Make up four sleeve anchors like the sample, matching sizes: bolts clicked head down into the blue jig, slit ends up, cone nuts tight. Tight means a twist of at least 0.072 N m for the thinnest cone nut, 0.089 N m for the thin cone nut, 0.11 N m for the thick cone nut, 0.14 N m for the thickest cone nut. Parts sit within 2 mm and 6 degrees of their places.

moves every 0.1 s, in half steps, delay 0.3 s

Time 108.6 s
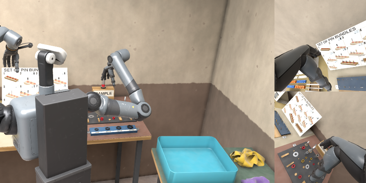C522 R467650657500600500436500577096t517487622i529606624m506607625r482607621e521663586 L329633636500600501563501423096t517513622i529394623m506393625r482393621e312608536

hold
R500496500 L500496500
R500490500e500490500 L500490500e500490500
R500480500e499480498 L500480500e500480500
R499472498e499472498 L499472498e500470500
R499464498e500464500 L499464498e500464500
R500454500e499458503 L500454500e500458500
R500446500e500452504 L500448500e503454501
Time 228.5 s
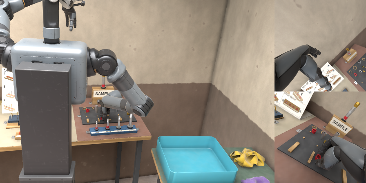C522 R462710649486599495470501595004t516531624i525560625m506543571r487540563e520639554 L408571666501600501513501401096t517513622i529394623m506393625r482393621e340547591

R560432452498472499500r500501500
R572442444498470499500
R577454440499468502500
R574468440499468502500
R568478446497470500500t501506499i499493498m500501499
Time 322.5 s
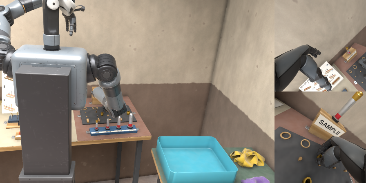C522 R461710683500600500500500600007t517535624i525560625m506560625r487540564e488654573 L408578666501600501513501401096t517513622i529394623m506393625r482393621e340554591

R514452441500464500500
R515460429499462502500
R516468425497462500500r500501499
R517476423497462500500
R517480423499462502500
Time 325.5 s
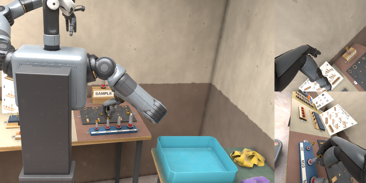C522 R474692617500600504410499544007t517535624i525559624m506559625r487542558e533633528 L408578666501600501513501401096t517513622i529394623m506393625r482393621e340554591

R500500500500536500500
R500498500501522498500
R500494500501508498500
hold
R500496500
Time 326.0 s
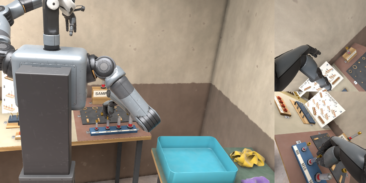C522 R473692617501600503428498570007t517535624i525559624m506559625r487542558e526639518 L408578666501600501513501401096t517513622i529394623m506393625r482393621e340554591

hold
hold
R502498501496500502500t500506499i500497500
R502500504492500504500t500502500i500499500m500498500
R504500505t500499500i500501500m500501500
R505500506m500502500
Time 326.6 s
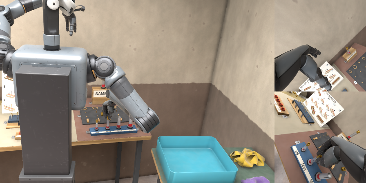C522 R473692617502600503431499572008t517535624i525559625m506559625r487542558e525640517 L408578666501600501513501401096t517513622i529394623m506393625r482393621e340554591

R510500513t500499499i500502499m500503499
R510502517t500498500i500502500m500503500
R497502518m500503500
R480500510t500498500i500501500r500500501
R471500486i500499500m500501500r500499504
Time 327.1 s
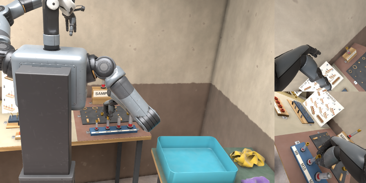C522 R474692619500600500431500572012t517533624i525562625m506561625r487542558e526640520 L408578666501600501513501401096t517513622i529394623m506393625r482393621e340554591

R469500465t501502499
R497500463t504505499e496492465
R531498478t504507499e509482472
R544500508t501502500m500499500r500500502e516484499
R536502532
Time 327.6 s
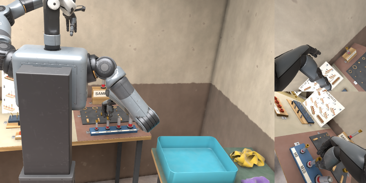C522 R471692618500600500431500572021t514526624i525562625m506564625r487541561e525641520 L409579666500600501512501401096t517513622i529394623m506393625r482393621e340554591

R507502535i500497499m500495498
R470504520i499493498m500499499
R457500491i500498499r500500501 L503500500
R466498465r500499502
R494498461t504504499i500501500 L494498495
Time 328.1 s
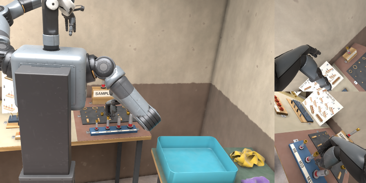C522 R476692620500600500431500572015t517531624i525564625m506563625r487541563e527639521 L408578666501600501513501401096t517513622i529394623m506393625r482393621e340554591

R528498479t504506498
R543500509t501502499
R538504533m500495498
R508504536t499499501m500495499
R472502521i499494499m500499500
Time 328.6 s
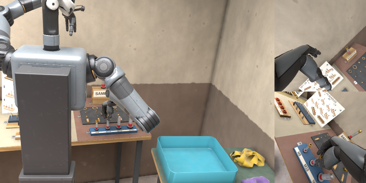C522 R473692615500600501431500572017t517531623i525562624m506567626r487540565e526639517 L407578666501600501513501401096t517513622i529394623m506393625r482393621e341554591

R456498489i500498500r500500501
R463498465
R494498461t504504499 L494498495
R531498478t505507499
R546502509t501502499
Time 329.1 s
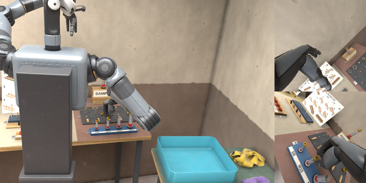C522 R473692621500600500431500572018t513527624i525562624m506562625r487540566e526641523 L409579667500600501513501401096t517513622i529394623m506393625r482393621e341554591

R539504534e508498523
R508502536m500494498
R470502520m500498499
R456500489
R463498465m500501501
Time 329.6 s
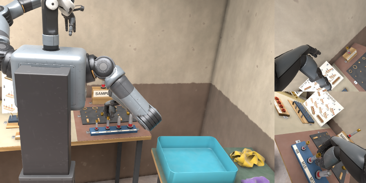C522 R476692619500600500431500572017t517532623i525567626m506563625r487540566e528638520 L407578666501600501513501401096t517513622i529394623m506393625r482393621e340554591

R494498461t504504500
R531498478t504507500
R546502509t501502500
R539504534m500495498
R508502536m500494497
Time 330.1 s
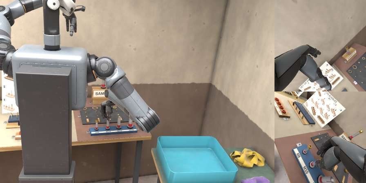C522 R470692617500600500431500572017t515528624i525562625m506562625r487540566e525640519 L408578666500600501512501401096t517513622i529394623m506393625r482393621e340554591

R472502521m500499499
R456500489
R463498465
R494498461
R531498478t504507499
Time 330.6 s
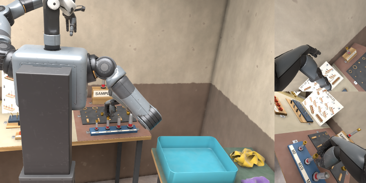C522 R474693621500600500431500572014t517531624i525562625m506561624r487540566e527640523 L408579667500600501513501401096t517513622i529394623m506393625r482393621e340554591

R546502509t501502500
R539504534m500495499e509498524
R508504536i500498499m500494498e496516532
R470502520i499494499m500498500e485524526
R456498489m500500501
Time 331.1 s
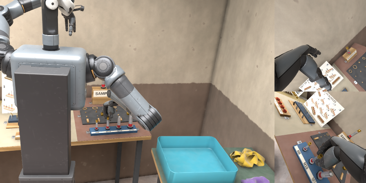C522 R475692616499600500431499572017t517532623i525565625m506567626r487540566e528637519 L407578666501600501513501401096t517513622i529394623m506393625r482393621e340554591

R463498465m500501500
R493498462i500501500
R531498478t504506499i500501500
R546500509t501502499
R539504534m500495499
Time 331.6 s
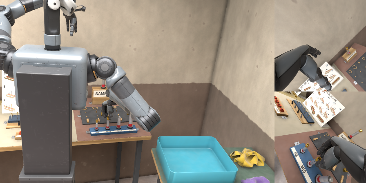C522 R471693618500600500431500572019t514526624i525562625m506562625r487540566e526640521 L409579667500600501512501401096t517513622i529394623m506393625r482393621e341554591

R508504536t499499500i500497499m500494499
R470502520i499494498m500499500
R454498491
R463498465
R494500461t504505500i500501501
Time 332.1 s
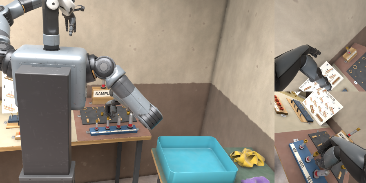C522 R476693620500600500431500572015t517532623i525564625m506562625r487540566e528638522 L408578666501600501513501401096t517513622i529394623m506393625r482393621e340554591

R531498478t505507499
R546500509t501503500
R539504534t500501500
R508504536t499499500i500497499m500495498
R472502521i499494498
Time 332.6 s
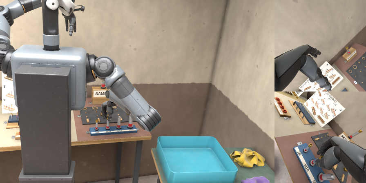C522 R473692615500600500431500572017t517531624i525563625m506567626r487540566e527637518 L407578666501600501513501401096t517513622i529394623m506393625r482393621e340554591

R456498489i500498499m500499500
R463496465m500501500
R494498461t505504499e496492465
R531498478t505507499e509480472
R546502509t501503500e516482499
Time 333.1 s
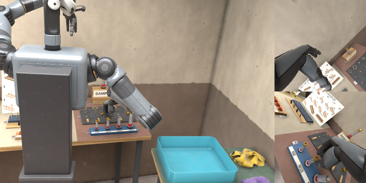C522 R473693621500600500431500572018t513527624i525562624m506562624r487540566e527639523 L409579667500600501513501401096t517513622i529394623m506393625r482393621e340554591

R541504532t500501500m500495499e513494522
R517504530i500498500m500494499
R492502511i499494499m500498500
R479500492
R481496481i500499500m500501500
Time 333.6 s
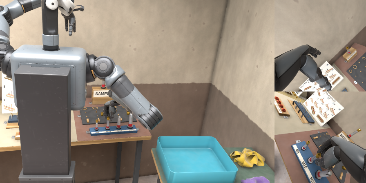C522 R476692619500600500431500572017t517532624i525568625m506564624r487540566e529637520 L407578666501600501513501401096t517513622i529394623m506393625r482393621e340554591

R487498483
R493500492
R500502500
hold
hold
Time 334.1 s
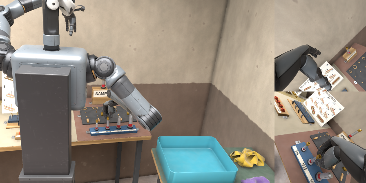C522 R474693617500600500431500572014t517532623i525562625m506562624r487540566e528638520 L408578666501600501513501401096t517513622i529394623m506393625r482393621e340554591

hold
hold
hold
R507500510
R512502521
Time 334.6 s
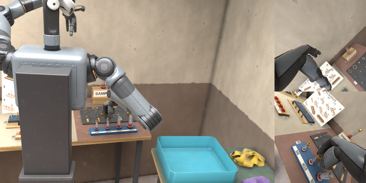C522 R474693617500600500431500572014t517532623i525562625m506562624r487540566e528638520 L408578666501600501513501401096t517513622i529394623m506393625r482393621e340554591

R501502523
R482500511
R470500487
R469498465
R496500462
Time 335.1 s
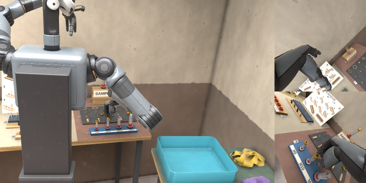C522 R475693621500600500431500572014t517531623i525562625m506562624r487540566e528639523 L408578666501600501513501401096t517513622i529394623m506393625r482393621e340554591

R531498478t503507499
R543500509t501502500
R538504533m500495499
R508502536t500499500i500498499m500495498
R472502521i500494498m500499499
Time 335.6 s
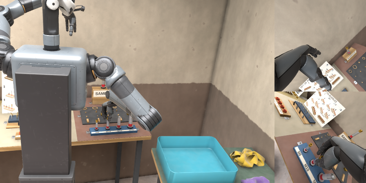C522 R473693615500600500431500572017t517531623i525562625m506567626r487540566e528637518 L407578666501600501513501401096t517513622i529394623m506393625r482393621e340554591

R456500489i500498500 L503500500
R465498464i500500501m500501501
R494498461t504504500 L494498495
R530498480t503506500
R544500510t501502500i500500499
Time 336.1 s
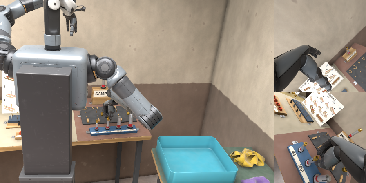C522 R473693621500600500431500572018t513527624i525562624m506562624r487540566e528639524 L409579667500600501513501401096t517513622i529394623m506393625r482393621e341554591

R538504533m500495498
R507504535m500494498
R470502520t499500500i499494499m500498500 L503500502
R456498489i500498500m500500501e480522500
R463496465m500501500e485510474
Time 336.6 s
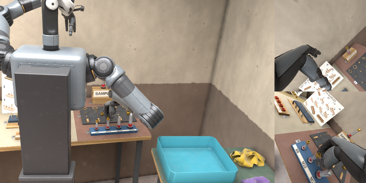C522 R476693619500600500431500572017t517532624i525567626m506563625r487540566e530636521 L407578666501600501513501401096t517513622i529394623m506393625r482393621e340554591

R494498461t505504499e498490466
R531498478t505507499i500501500e513476472
R546500509t502502499
R539504534t499500500
R507502538t499499500m500494498
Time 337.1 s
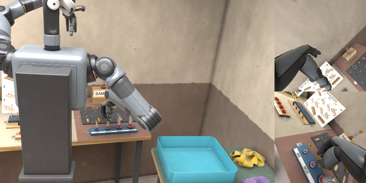C522 R471693616500600500431500572016t516530624i525562625m506562625r487540566e527638520 L408578666501600501512501401096t517513622i529394623m506393625r482393621e341554591

R472502521i499494499
R457500491m500499500
R463498465i500499500m500501500
R494498461t504504500
R531498478t504507499
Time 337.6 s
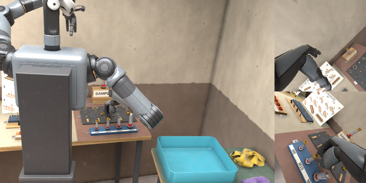C522 R474694621500600500431500572015t517531623i525563625m506562624r487540566e529638524 L408579667500600501513501401096t517513622i529394623m506393625r482393621e340554591

R546500509t501503500
R541502532t500501500m500495499
R517502530t500499500m500494499
R490502510i499493498m500498500
R477500491
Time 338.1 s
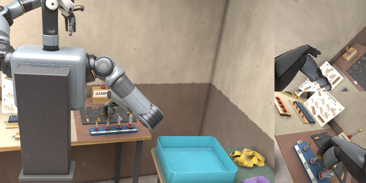C522 R475693616499600500431500572017t517532623i525565625m506567625r487540566e530635519 L407578666501600501513501401096t517513622i529394623m506393625r482393621e340554591

R480498480i500499500m500501500
R489498484
R495500494
hold
Ri500501500
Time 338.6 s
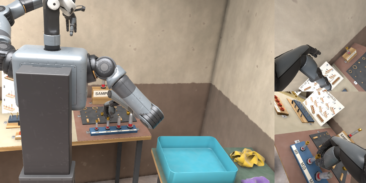C522 R474693618500600500431500572014t517531623i525562625m506562625r487540566e529637521 L408578666501600501513501401096t517513622i529394623m506393625r482393621e341554591

hold
hold
hold
hold
Rt500505500i499495500m500495500
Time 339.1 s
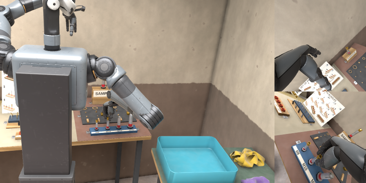C522 R474693617500600500431500572015t517531623i525562625m506562625r487540566e529637521 L408578666500600501513501401096t517513622i529394623m506393625r482393621e341554591

R503500500
Ri499494500m500495500
Rt500503499i500496499m500498499
Rt501514495i499492496m500493496r500501498
Rt502523491i499487495m500489494r500500497
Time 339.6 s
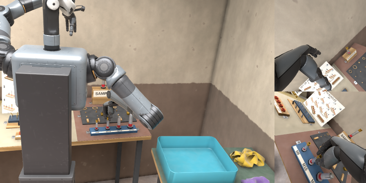C522 R473693617500600500431500572011t517533624i525561625m506560625r487540566e529637521 L408578666501600501513501401096t517513622i529394623m506393625r482393621e340554591

Rt503526489i499486494m500488494
Rm500488494r500500497
Rr500500497
Rt503524490m500487494
Rr500500497
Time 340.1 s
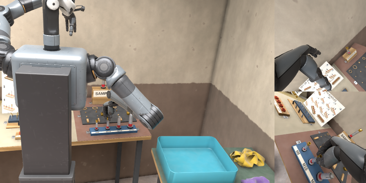C522 R473693617500600500431500572006t517536623i525558625m506559624r487540564e529637521 L408578666501600501513501401096t517513622i529394623m506393625r482393621e340554591

hold
R500498500500508500500
R500498500500522500500r500501498
R500498500500534500500
R500498500500538500500
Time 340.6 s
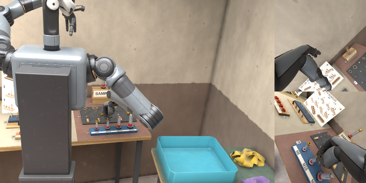C522 R473693617500600500431500573005t517536623i525558624m506558624r487540559e529637521 L408578666501600501513501401096t517513622i529394623m506393625r482393621e340554591

R500498500501538498500i499487495r500501499
R500498500501538498500t504522491i499489496m500488494
R500498500500538500500t505524489i499487495m500487493r500501499
R500498500500536500500r500501499
R500498500500536500500
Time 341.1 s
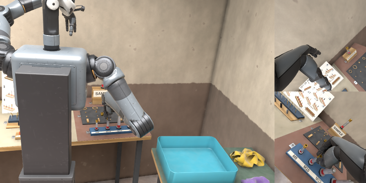C522 R473693617500600500458500591005t515536623i524558624m506559625r487542557e519644514 L408578666501600501513501401096t517513622i529394623m506393625r482393621e341554591

R500498500500538500500t507522492i499488496m500489495
R500498500500538500500t508524490i499487495m500488494
R498498499500538497500
R498498499500528497500
R501498498500514500500m500487494
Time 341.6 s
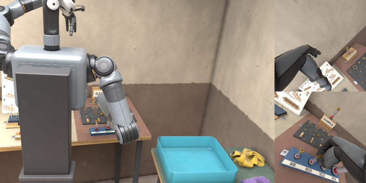C522 R473693617499600500492500600006t514536623i524558625m506558624r486543556e504651508 L408578666501600501513501401096t517513622i529394623m506393625r482393621e341554591

hold
hold
hold
R501498498500510500500
R501498498500522500500
R501498498500526500500e475508504
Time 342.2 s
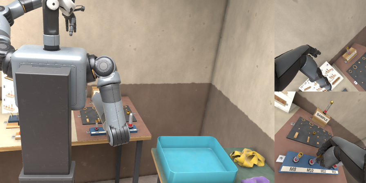C522 R473693617500600500509500600005t517536623i524557624m506559624r486543556e495654507 L408578666501600501513501401096t517513622i529394623m506393625r482393621e340554591

R501498498498524499500e494504508
R501498498498516499500
Ri499489496m500485492
hold
hold
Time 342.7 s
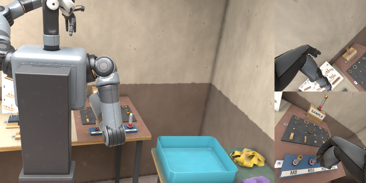C522 R473693618500600500523500597005t516537623i524557624m506560625r486543556e491656508 L407578666501600501513501401096t517513622i529394623m506393625r482393621e340554591

R501500498
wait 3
Rt504515495i499494498m500490496
Rt501503499i500499499m500498499
Rt500499500i500501500m500501500
Rt500499500i500501500m500501500
Rt500498500i500502500m500501500
Rt500498500i500502500m500502500
R501500498t501495500i501506500m500504499r500499503
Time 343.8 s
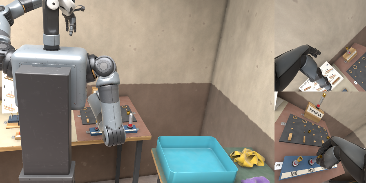C522 R472693618500600500528500596008t516535623i524557624m506562625r486543556e490656508 L408578666501600501513501401096t517513622i529394623m506393625r482393621e340554591

Ri501506500r500498506
Ri501506500m500501500r500498507
Ri500502500r500499506
Rr500499505
Ri500499500m500499500
